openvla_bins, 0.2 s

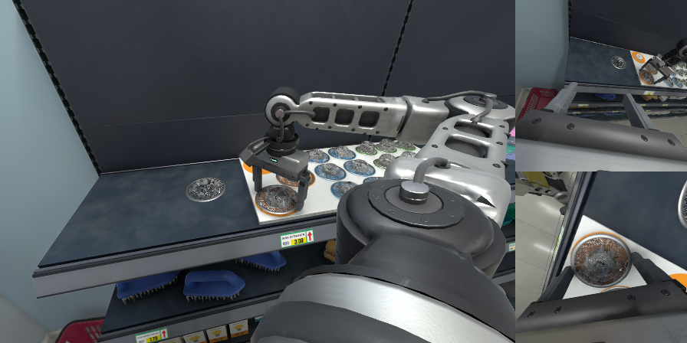R 48 56 506, 1 84 54, -80 -32 51, 106. L -280 53 145, 7 3 100, 99 -10 -7, 83. Base. Head -58 33. Camera 1370, 0 -84 -54

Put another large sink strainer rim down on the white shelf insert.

128 130 129 128 128 128 229 128 128 128 128 128 128 193 128 128 128 128 128
